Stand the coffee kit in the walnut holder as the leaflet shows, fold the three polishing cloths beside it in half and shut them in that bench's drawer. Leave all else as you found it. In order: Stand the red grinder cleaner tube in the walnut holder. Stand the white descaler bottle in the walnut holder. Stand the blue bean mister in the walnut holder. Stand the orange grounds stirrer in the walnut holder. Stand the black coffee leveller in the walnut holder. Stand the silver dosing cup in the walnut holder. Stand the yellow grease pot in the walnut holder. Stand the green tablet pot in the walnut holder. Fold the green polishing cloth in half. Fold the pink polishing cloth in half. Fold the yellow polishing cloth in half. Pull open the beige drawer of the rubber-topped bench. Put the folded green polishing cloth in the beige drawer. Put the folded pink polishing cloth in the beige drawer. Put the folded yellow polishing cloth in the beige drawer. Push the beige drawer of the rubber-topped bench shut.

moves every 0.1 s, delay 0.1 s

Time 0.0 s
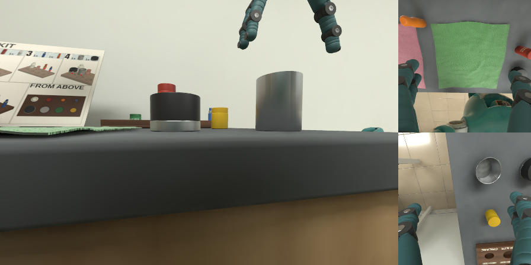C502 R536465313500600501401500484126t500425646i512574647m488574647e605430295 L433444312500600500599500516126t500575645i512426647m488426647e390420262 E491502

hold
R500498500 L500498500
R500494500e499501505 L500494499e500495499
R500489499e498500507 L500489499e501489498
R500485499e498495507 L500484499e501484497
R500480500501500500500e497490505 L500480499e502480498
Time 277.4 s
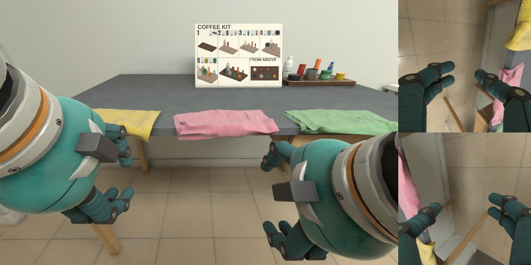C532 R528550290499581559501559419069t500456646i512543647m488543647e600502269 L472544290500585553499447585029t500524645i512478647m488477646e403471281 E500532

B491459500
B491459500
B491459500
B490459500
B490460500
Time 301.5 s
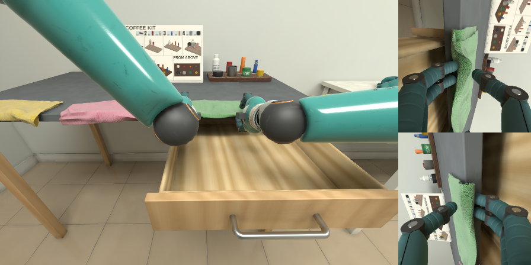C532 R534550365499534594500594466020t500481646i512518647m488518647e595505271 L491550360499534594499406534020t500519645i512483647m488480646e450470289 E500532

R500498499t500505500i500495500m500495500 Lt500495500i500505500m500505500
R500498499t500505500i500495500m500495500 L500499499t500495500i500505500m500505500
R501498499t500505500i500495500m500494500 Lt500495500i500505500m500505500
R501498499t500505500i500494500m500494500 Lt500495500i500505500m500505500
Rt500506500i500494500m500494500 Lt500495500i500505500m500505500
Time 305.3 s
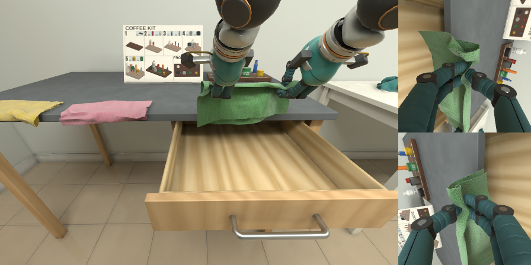C532 R556527353499566575501575434000t500490646i512506648m488507648e617476265 L513529349499566575499425566000t500508647i512495648m488493648e460443284 E500532

L501499500
hold
hold
hold
hold
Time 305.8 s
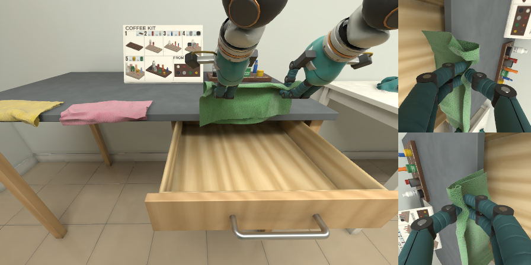C532 R558528353499567574501574433000t500490646i512506648m488507648e617476264 L515529349499567574499426567000t500508647i512495648m488493648e461443284 E500532

hold
hold
hold
hold
hold
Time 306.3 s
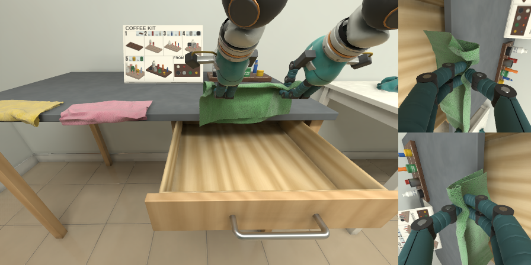C532 R558528353499567574501574433000t500490646i512506648m488507648e617476264 L515529349499567574499426567000t500508647i512495648m488493648e461443284 E500532

hold
hold
hold
hold
hold
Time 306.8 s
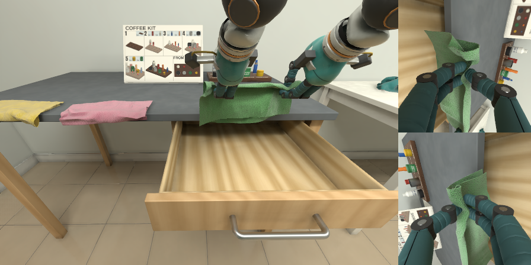C532 R558528353499567574501574433000t500490646i512506648m488507648e617476264 L515529349499567574499426567000t500508647i512495648m488493648e461443284 E500532

hold
hold
hold
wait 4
R500504501 L500505501
R500510502499500500500 L500510501
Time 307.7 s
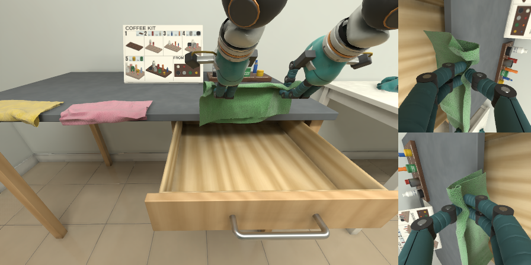C532 R558528353499567574501574433000t500490646i512506648m488507648e617476264 L515529349499567574499426567000t500508647i512495648m488493648e461443284 E500532

R500516502 L500516502499500500500
R500518502 L500519503
R500522503499500500500 L500522503499500500500
R500524504 L500524504499500500500
R500525506499500500500 L499524507499500500500e505518502
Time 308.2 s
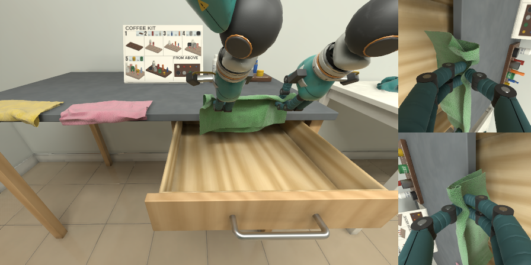C532 R558537355499568573501573432000t500490646i512506648m488507648e616480265 L515539351499568573499427568000t500508647i512495648m488493648e462450285 E500532

R500525507498500500500 L500525508498500500500
R500523508 L499524508
R500522508499500500500 L500522508499500500500
R500523506498500500500 L499522506498500500500
R500522501497500500500 L500523501497501500500
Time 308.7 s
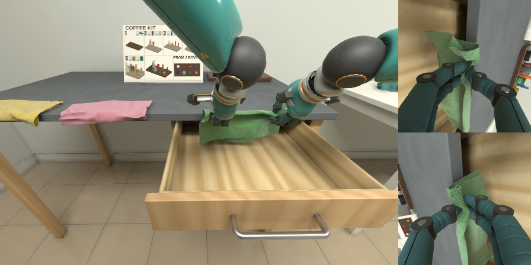C532 R558550359499570571501571430000t500490646i512506648m488507648e612487268 L514551355498570571499429570000t500508647i512495648m488493648e464461286 E500532

R501518491495500500500 L500519491495500500500
R501514482494500500500 L500514482494500500500
R501511478494500500500 L500512478494500499500e499497500
R500513476493500500500 L500513477493500499500m500521489
R500513477493500500500 L500513478493500500500
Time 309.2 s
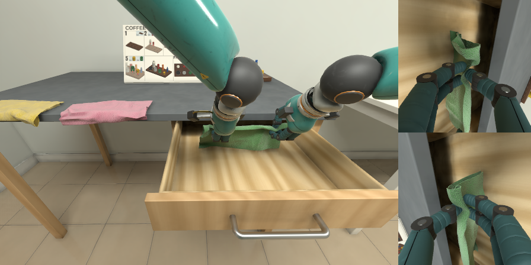C532 R558559351499577564501564423000t500491646i512506648m488507648e611489267 L515561347499577564499436577000t500508647i512495648m488493647e464466286 E500532

R501513479494500500500 L500513479494500500500i500522488
R501513480494500500500 L500513480494500500500
R500513480494500500500 L500514481494500500500
R500513481495500500500 L500514481495500500500
R500514480495500500500 L500514480495500500500
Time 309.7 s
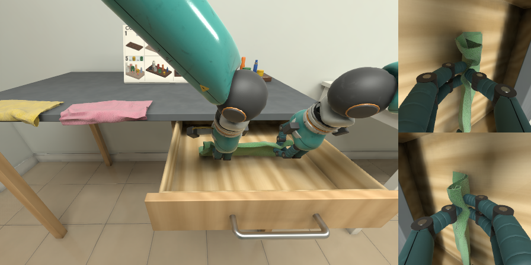C532 R558567340499583555501555417000t500491646i512506648m488507648e614490264 L515568336499583555499445583000t500508647i512495648m488493647e463467286 E500532

R501513481495500500500 L501514481495500500500
R501513481495500500500 L501514481495500500500
R501512483495500499500 L500512484495500500500e502503499
R501510487496500499500 L500509487496500500500
R500507490497500500500 L500507490497500500500
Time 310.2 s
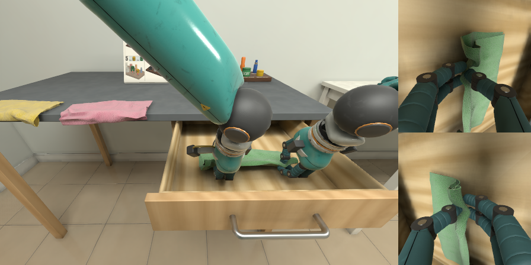C532 R559574330499588548502548412000t500491646i512506648m488507648e615492262 L515575326500588548499452588000t500508646i512495648m488493647e464470286 E500532

R500505493 L500506492
R500502497499500500500 L500503496499500500500
hold
R500500500
hold
Rt500526485i500480489m500478488 Lt500473484
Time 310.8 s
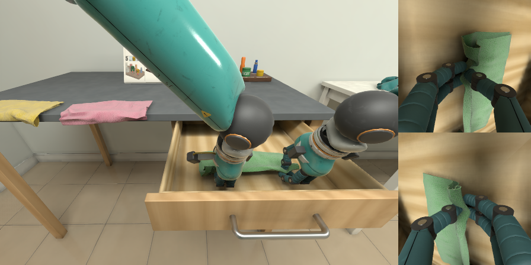C532 R559576327499589546502546411000t500491646i512506648m488507648e615493262 L515577323499589545499455589000t500508646i512495648m488493647e464471286 E500532

R500500500499500500500t500520489i500485492m500484491 L499499500499500500500t500480489i500516492m500515493
R500499499498500500500t500509496i500495497m500494496 L499499500498500500500t500492495i500505496m500506497
R501499499497500500500t500497499i500506499m500505498 L500499500498500500500t500505499i500493499m500495499
R501499499497500500500t500498500i500503499m500502499 L500499499498500500500t500502499i500497499m500498499
R500499500498500500500t500492500i500508499m500508499 L500499499497500500500t500509500i500489500m500491500
R499499500498500500500t500495500i500505500m500505500 L500499499497500500500t500505500i500494500m500495500
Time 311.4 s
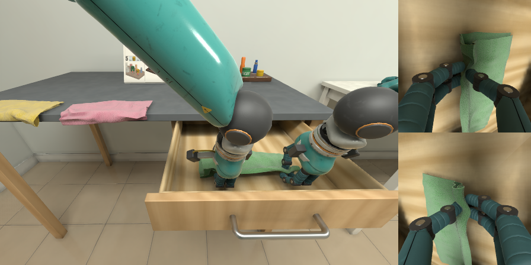C532 R559575327499590543502543410002t500490645i512509647m488509647e615492262 L515577323499590543499457590000t500509645i512493646m488492646e463471286 E500532

R500499499498500500500t500493500i500507500m500507500 L500499499498500500500t500507500i500492500m500493500
R500499499497500500500t500497500i500504500m500503500 L500499499498500500500t500503500i500496500
R500499499497500500500t500495500i500505500m500505500 L500499499497500500500t500505500i500495500m500494500
L500499500497500500500t500504500i500496500
R500499499498500500500t500495500i500505500m500505500 L500499500498500500500t500505500i500495500m500495500
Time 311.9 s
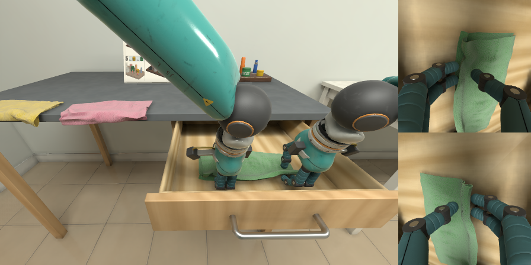C532 R559575326499593538502538408019t500481646i512518647m488517647e614491263 L515576322499592538499462592018t500518645i512483646m488483646e462471287 E500532

R500498499497500500500 L501499499498500500500t500504500i500496500
R500498499497500500500t500496500i500504500m500504500 L501499498497500500500t500504500i500496500m500496500
R500498499497500500500 L500499498496500500500
R500498498496500500500 L500498498496500500500
R500497498495500500500 L500497498496500500500
